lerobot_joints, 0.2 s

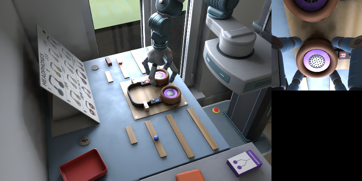R joints 92 -110 29 116 0 35 66, 387 -62 32, 0 0 -100, 65 -76 0, 95, tips 0 -57 157, 57 0 158, 0 57 158, -57 0 157. Torso joints 553. Camera 716 716 768, -19 -69 -70, -95 31 -5
{"j1.pos": 92.5, "j2.pos": -109.7, "j3.pos": 29.2, "j4.pos": 116.3, "j5.pos": -0.1, "j6.pos": 34.7, "j7.pos": 66.4, "grip.pos": 59, "thumb_x.pos": 0.0, "thumb_y.pos": -56.8, "thumb_z.pos": 157.0, "index_x.pos": 56.6, "index_y.pos": 0.0, "index_z.pos": 157.5, "middle_x.pos": 0.0, "middle_y.pos": 57.0, "middle_z.pos": 157.5, "ring_x.pos": -56.6, "ring_y.pos": 0.0, "ring_z.pos": 157.4, "t1.pos": 552.5}

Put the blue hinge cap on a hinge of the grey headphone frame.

{"j1.pos": 92.5, "j2.pos": -109.7, "j3.pos": 29.2, "j4.pos": 116.3, "j5.pos": -0.1, "j6.pos": 34.7, "j7.pos": 66.4, "grip.pos": 61, "thumb_x.pos": 0.0, "thumb_y.pos": -59.1, "thumb_z.pos": 156.9, "index_x.pos": 59.5, "index_y.pos": 0.0, "index_z.pos": 157.5, "middle_x.pos": 0.0, "middle_y.pos": 58.4, "middle_z.pos": 157.5, "ring_x.pos": -59.5, "ring_y.pos": 0.0, "ring_z.pos": 157.3, "t1.pos": 552.6}
